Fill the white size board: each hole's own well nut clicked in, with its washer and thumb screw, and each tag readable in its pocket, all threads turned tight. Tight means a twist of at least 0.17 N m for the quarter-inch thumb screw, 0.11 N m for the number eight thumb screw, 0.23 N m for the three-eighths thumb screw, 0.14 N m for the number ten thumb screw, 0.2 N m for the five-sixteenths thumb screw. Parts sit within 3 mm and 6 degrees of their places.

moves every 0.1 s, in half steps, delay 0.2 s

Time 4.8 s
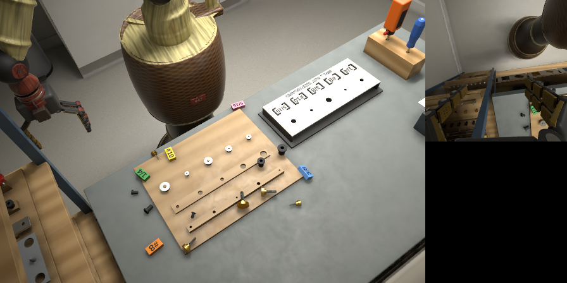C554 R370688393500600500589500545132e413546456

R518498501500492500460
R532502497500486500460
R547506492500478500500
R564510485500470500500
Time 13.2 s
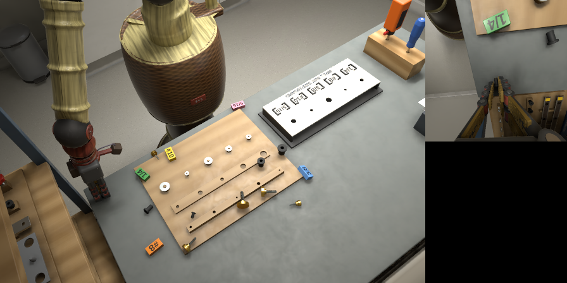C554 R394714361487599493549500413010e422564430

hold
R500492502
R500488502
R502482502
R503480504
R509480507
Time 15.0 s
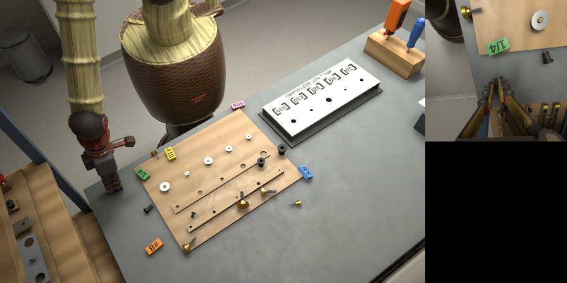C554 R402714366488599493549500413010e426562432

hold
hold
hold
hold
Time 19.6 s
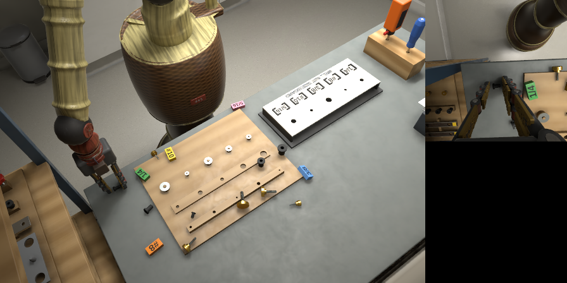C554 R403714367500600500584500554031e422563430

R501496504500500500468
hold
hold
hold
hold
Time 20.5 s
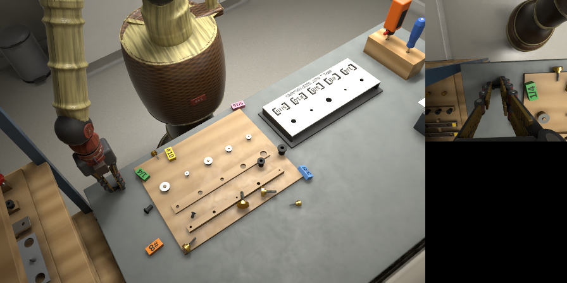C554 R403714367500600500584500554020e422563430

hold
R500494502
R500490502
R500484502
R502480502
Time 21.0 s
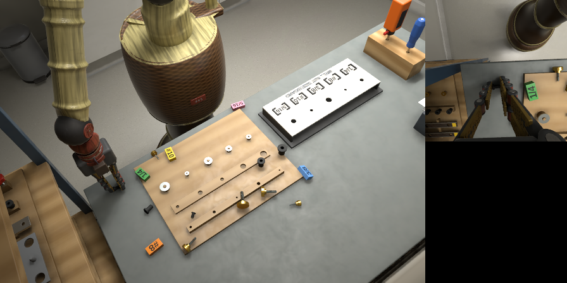C554 R403714367500600500584500554019e422563430

R505480503
R505484507500500498500
R508490509
R507496507502500498500
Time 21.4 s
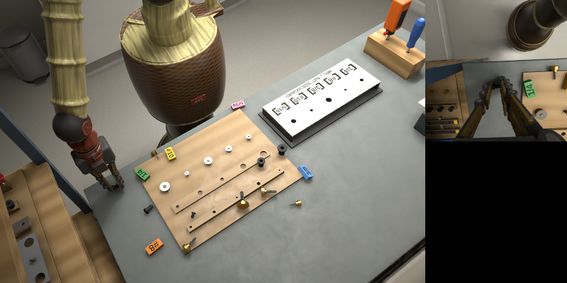C554 R403711367500600500584500554019e422561431

R507506507502500498500
R505512507502500498500
R503512506
R503510504
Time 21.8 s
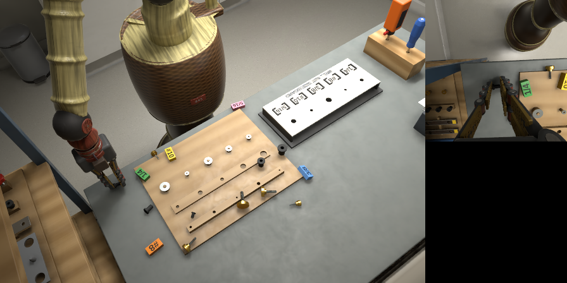C554 R404711368501600501584498554019e423561432

R503506504
R503504504500500500512
hold
hold
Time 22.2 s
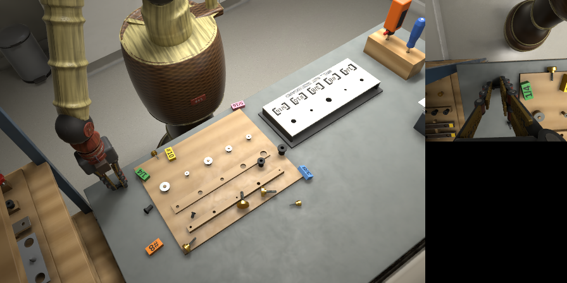C554 R405714369502600501584498554019e422562430

hold
hold
hold
hold
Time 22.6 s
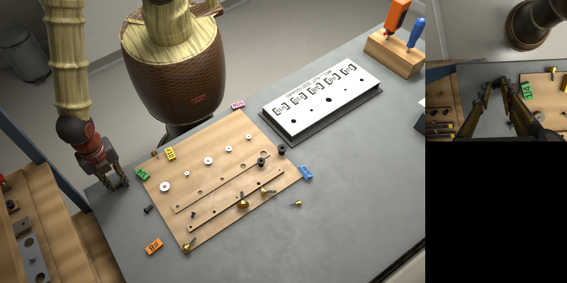C554 R405714369502600501584497554029e422563430

hold
R500492502
R500488502
R500482502
R501480504500500500494
R501478504500496500500
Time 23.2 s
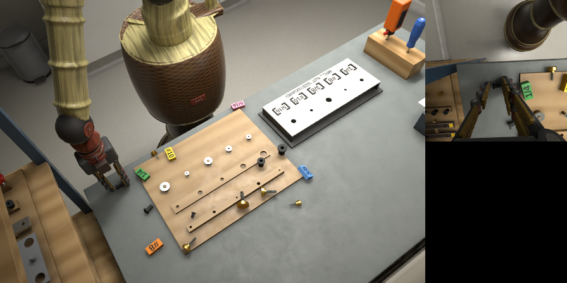C554 R405713368502600501584498554031e422562430

R503476504502490500500
R502476502502480502500
R504478501505468503500
R505482503507456505500
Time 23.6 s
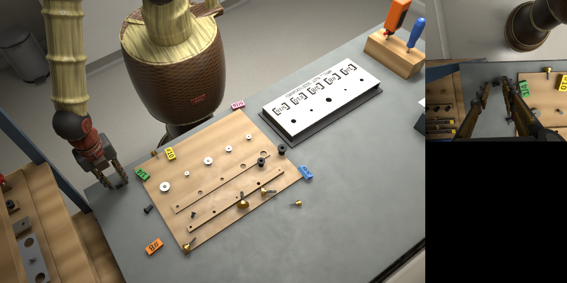C554 R405710369502600502583497556029e423560432

R505484503507446505500
R505488503507436507500
R505490503508432509500
R504490501508430509500
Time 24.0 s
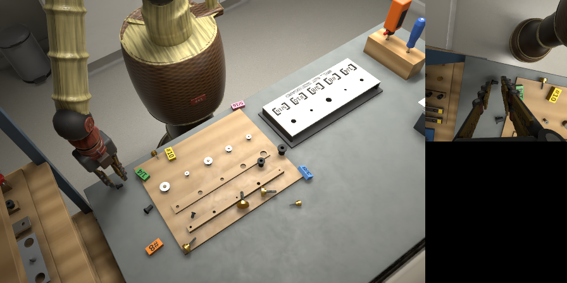C554 R406707369498600506564497577025e425559432

R504492501506430509500
R502494500504430510500
R500496500504432511500
R497494496502434512500
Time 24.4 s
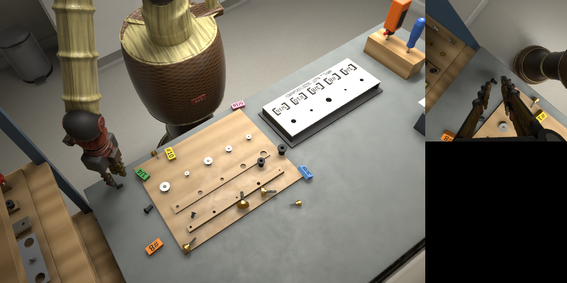C554 R406705368489599507520495598025e429558432

R495496495500438510500
R491500493499446508500
R491502493499454508500
R493504493499466506500
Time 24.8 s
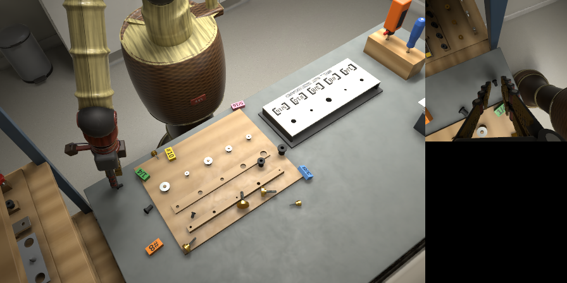C554 R406705367479598502475493597025e432557433

R495506497499476504500
R496506499498486502500
R498506502
hold
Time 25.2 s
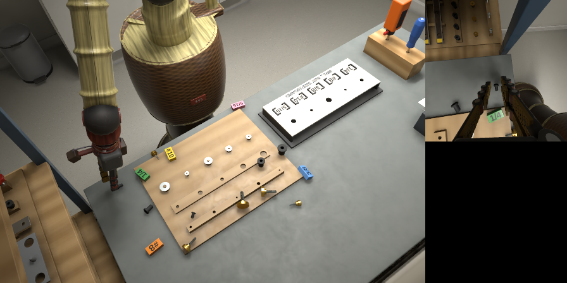C554 R404707366475597495451492587025e432557433

hold
hold
hold
hold
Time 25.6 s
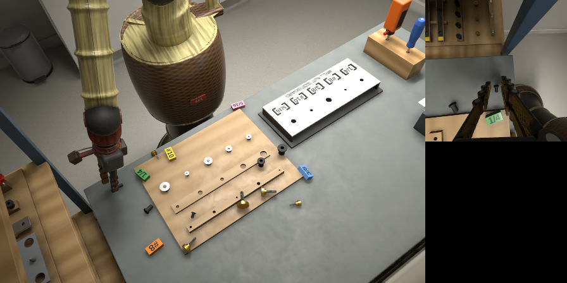C554 R404708366475597494449492585025e432558433

R500500502500500500497
R500506502
R501512504
R501516504500498500500
R501516504
R501516504
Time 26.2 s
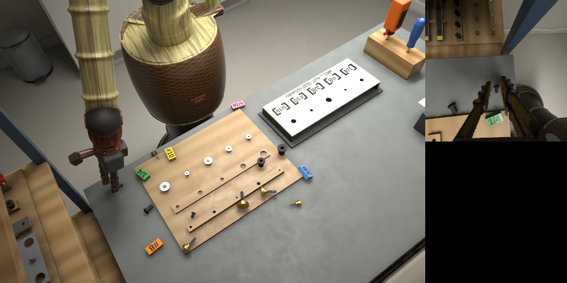C554 R404709366475597494449492585022e432559432

R501512504
R501508504
hold
hold
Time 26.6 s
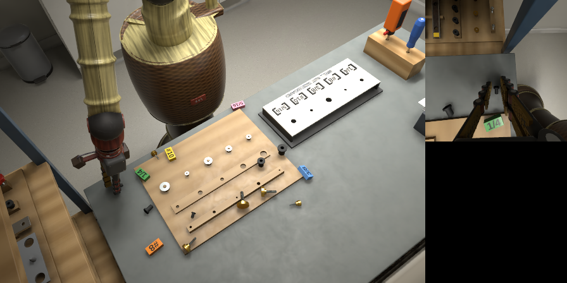C554 R404713366475597494448492585022e431561430

hold
R500498502500500500490
hold
hold
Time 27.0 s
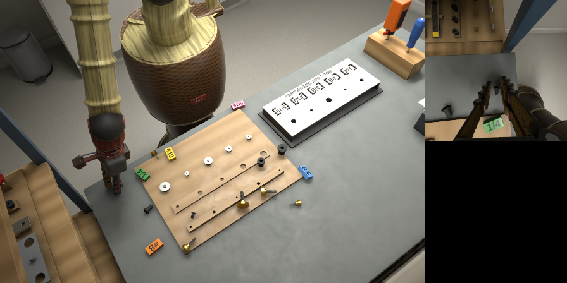C554 R404714366475597494448492585022e431561430

hold
hold
hold
hold
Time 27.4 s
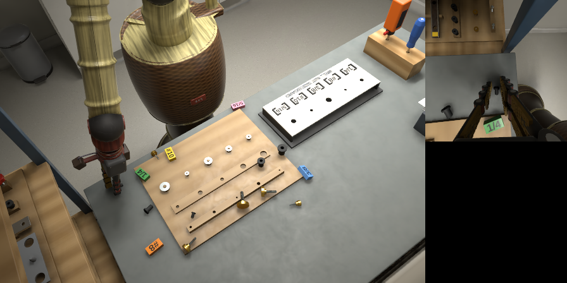C554 R404714366475597494448492585019e431562430

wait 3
R501492504
R501488504
R500482502
R502480502
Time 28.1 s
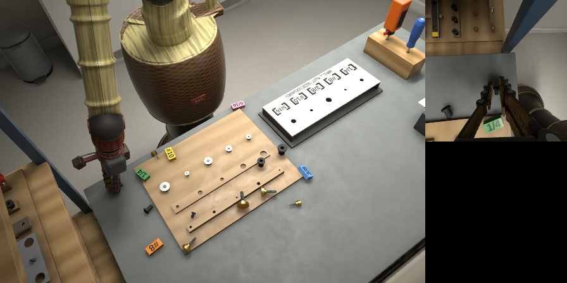C554 R404714366475597494448492585014e431561430

R507476505500498500500
R516472509500496500500
R529468515498492500500
R542468519498490498500
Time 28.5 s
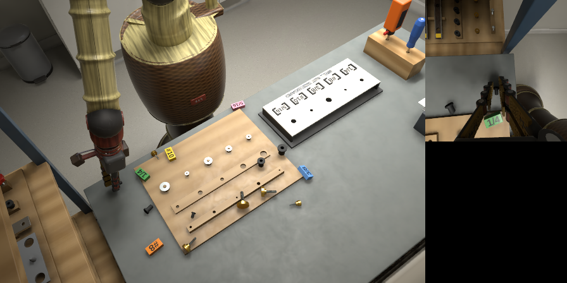C554 R404710366475597494447492585014e432559432

R560472530498484498500
R575476534498480498500
R588480542497476496500
R597486544499474496500
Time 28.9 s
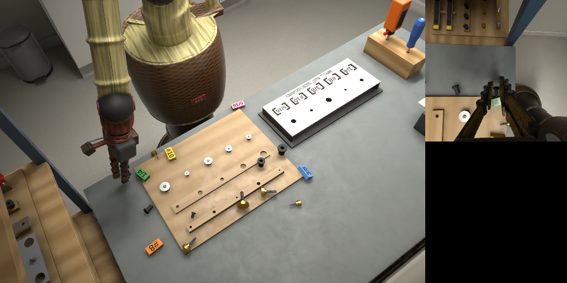C554 R414705371476597490440493580014e436554438

R600492548499472496500
R601498546497472494500
R599502546497474494500
R597508544499474494500
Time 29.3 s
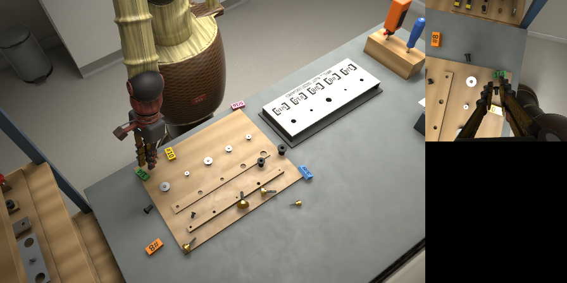C554 R433703379480597485426495567014e444549447

R586516540499476494500
R573522536499480494500
R555526527499484496500
R540526521501488496500
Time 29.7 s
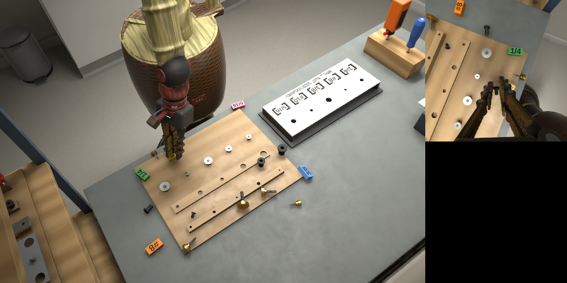C554 R451705388485597480416498554014e451547453

R524524512
R511518506
R502510502
R499504504500498498512
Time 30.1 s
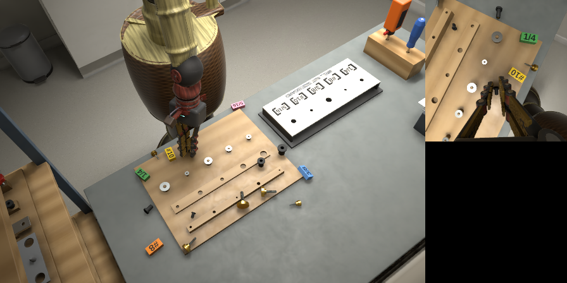C554 R459710391488597480412499548014e455550453

R499502504
R498498502498500500500
hold
hold
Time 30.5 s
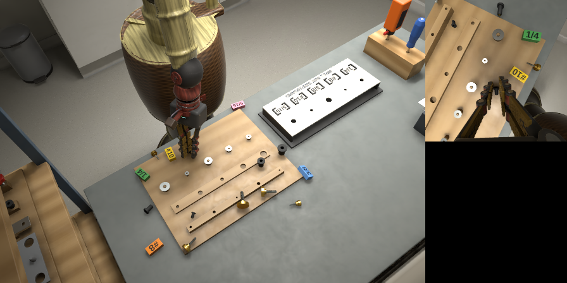C554 R459712391489597480412500547014e455551452

hold
hold
hold
hold
hold
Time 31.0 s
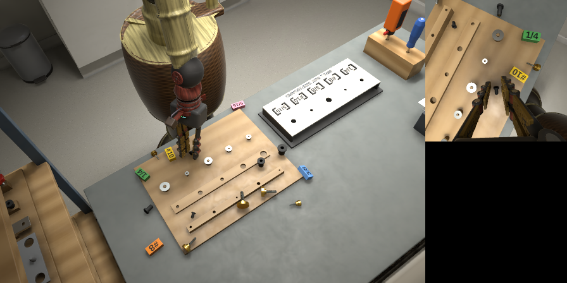C554 R459711391489597479412500548026e455551452

R498498500
hold
hold
R498498502
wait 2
R498494502
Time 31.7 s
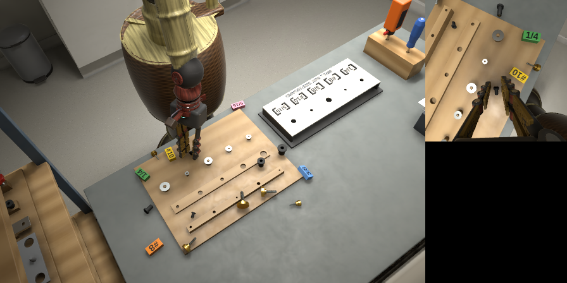C554 R459712391489597479412500548026e455551452

R498490502
R498484500
R498480500
R498478500504500497500
R500478502506500497500
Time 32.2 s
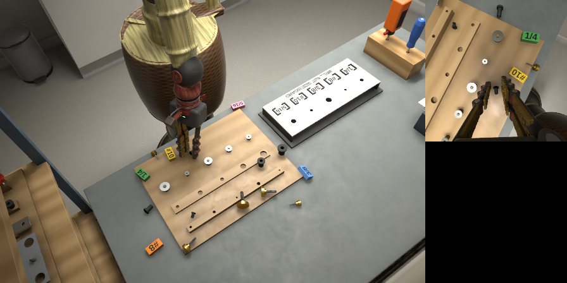C554 R459710391489597479412500548026e455550453

R498478500509500494500
R498480498513500494500
R496486499517500491500
R498494498517500491500
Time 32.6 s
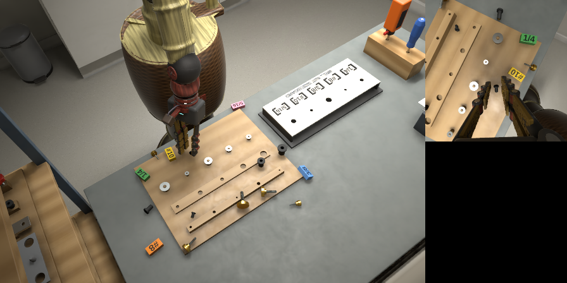C554 R459706391491598482412500548026e454546452

R498500500515500491500
R500502500513500492500
R500502502
R500504500
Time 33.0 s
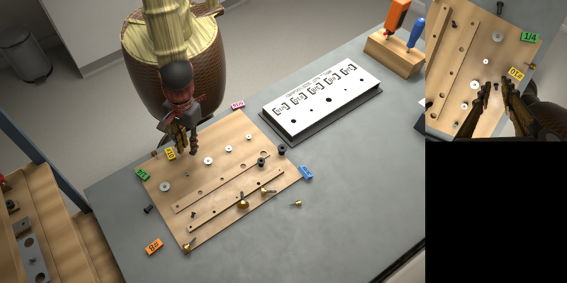C554 R459705391496600493412500548026e452545446

R498502502
hold
hold
hold
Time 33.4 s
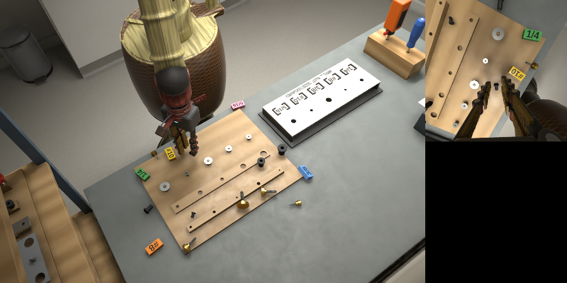C554 R459706390498600497412500548026e452546444

hold
R500502502
R500506502
R500512502500498500500
R500516502
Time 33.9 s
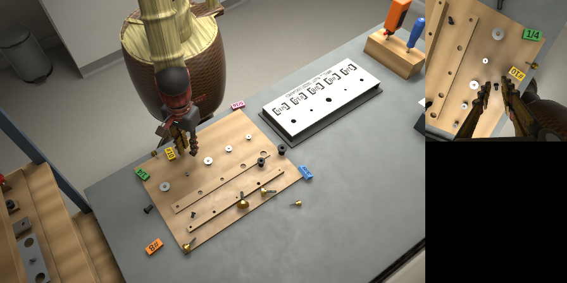C554 R459707391498600496412500548026e452546443

R498518502500498500500
R498518502
R498512502
R501508504
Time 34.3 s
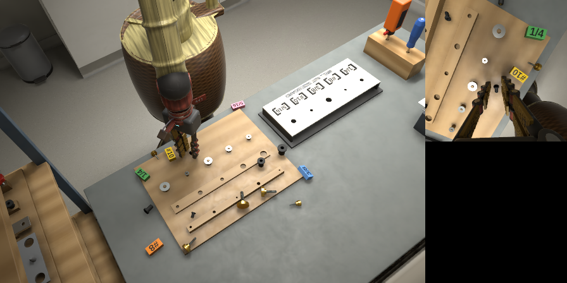C554 R459710391498600497412500547026e452548441

R500502502
hold
hold
R500496500500500500486
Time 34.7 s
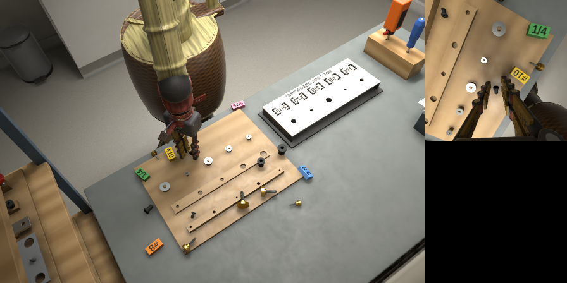C554 R459713391498600497411500547026e453549439

hold
hold
R498498502
hold
hold
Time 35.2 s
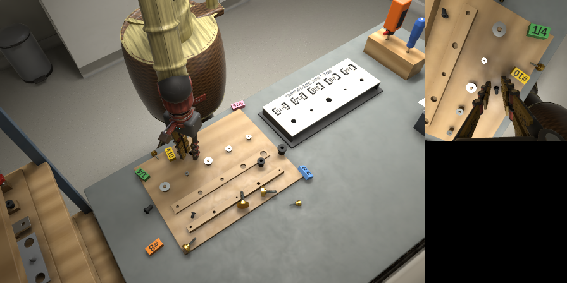C554 R459712391498600497411500547023e453549439

hold
hold
R500492502
R500488502
R500482502
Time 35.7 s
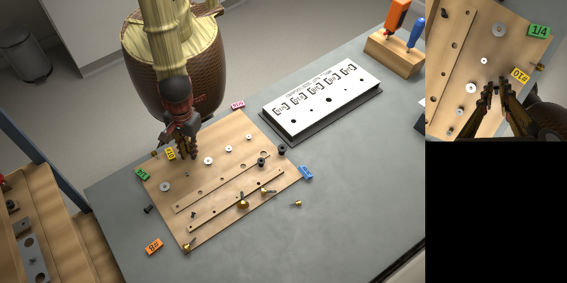C554 R459713391498600497411500547014e453549439

R500480502
R505476503502504500500
R509476507506508499500
R520478509510518498500
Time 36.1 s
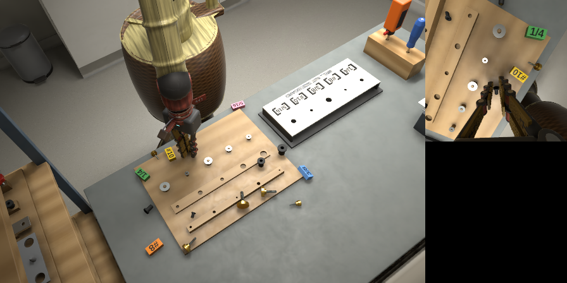C554 R459709391498600497412500547014e452548441

R530482511514526498500
R543484513518538499500
R551486516522546498500
R560490520526552500500
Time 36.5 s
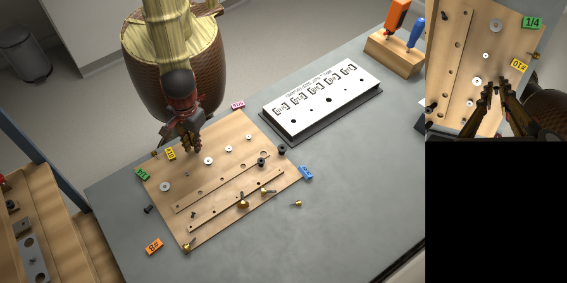C554 R464706392499600504419497559014e454546442

R564490519529556501500
R567488521531556505500
R567488521532556507500
R567488521532556511500
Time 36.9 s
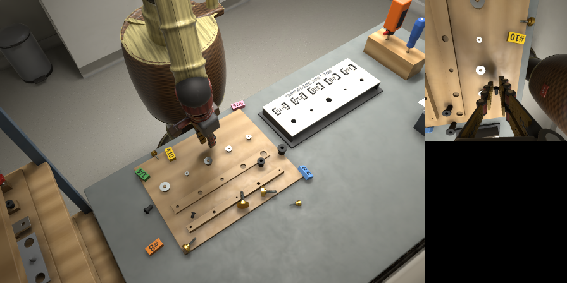C554 R476704396502598522446483582014e458549438

R567488521533556513500
R567488521533554515500
R567488521533554517500
R567488523536552520500
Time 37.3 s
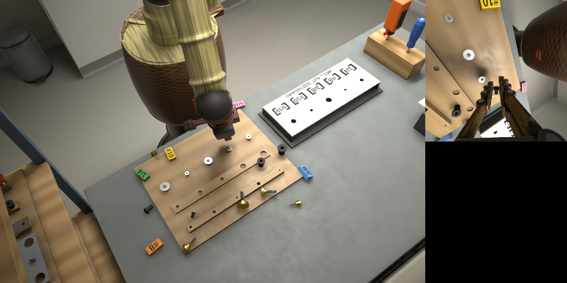C554 R490702400506591541482461590014e464554432

R567488523536550522500
R565488521537548526500
R565488521537548528500
R564486519538546530500
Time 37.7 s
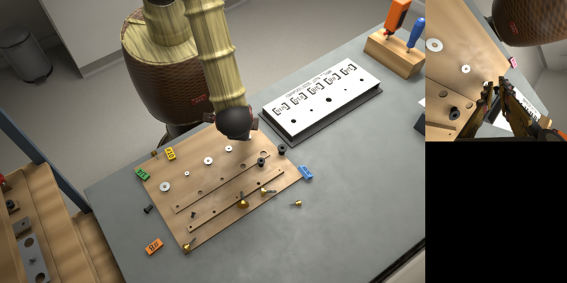C554 R503700404510581558520441578014e471560426

R566486519538544532500
R565488521538540534500
R565488521539538536500
R567488521539536538500
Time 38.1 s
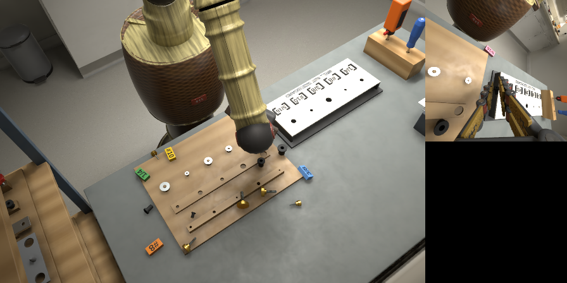C554 R517698408514567573555433550014e478569420

R564486519539534540500
R564486519539532540500
R564486519542530542500
R565488521542526544500
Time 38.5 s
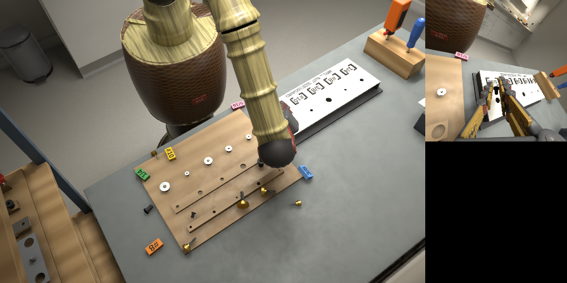C554 R530695412516550585581444518014e486579415

R562488520542522545500
R560490518538520544500
R554494517535518541500
R545500515530514533500
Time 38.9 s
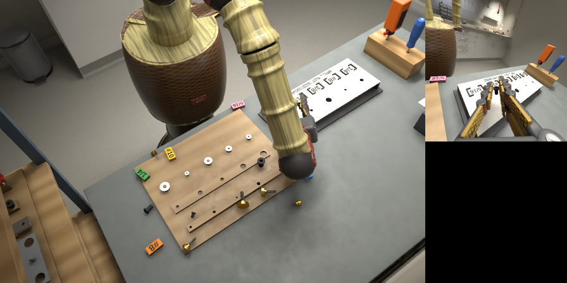C554 R544693416518531593595471491014e494591412

R533506513525510526500
R522510508517506517500
R513510506510504510500
R505510503
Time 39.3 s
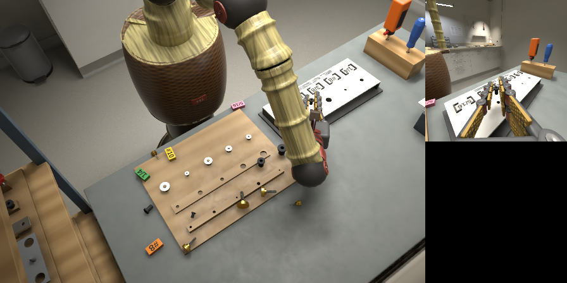C554 R553694419520518596598496480014e500601410

R500508502
R498502500500502500500
hold
hold
